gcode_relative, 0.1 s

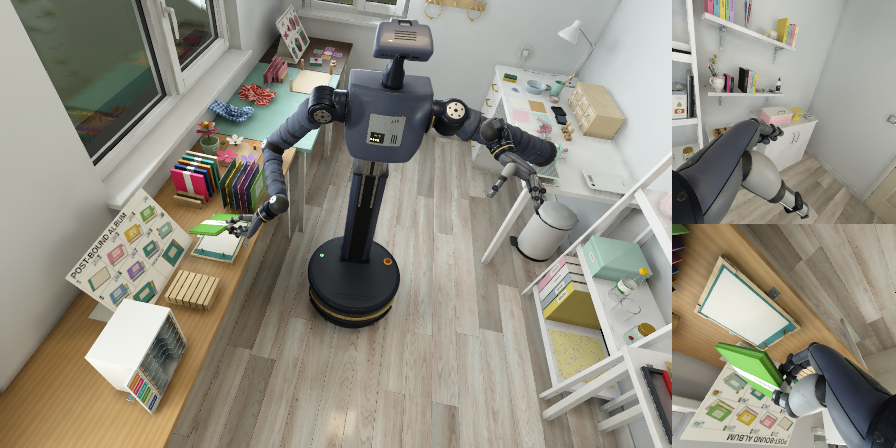R 331 -543 187, 7 -100 -5, 24 6 -97, 10, tips 16 34 124, 24 60 125, 6 58 125, -10 42 56, -22 42 51. L 493 330 596, 78 -23 -58, -41 -89 -20, 96, tips 15 12 123, 21 -106 124, 4 -106 125, -13 -107 122, -28 -104 102. Base. Camera 1265 -164 1263, -68 2 -74, -6 100 8

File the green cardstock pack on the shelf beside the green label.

T1 G91 G1 X14.1 Y16.5 Z-9.1 A-2.1 B2.4 C2.0 S0.0
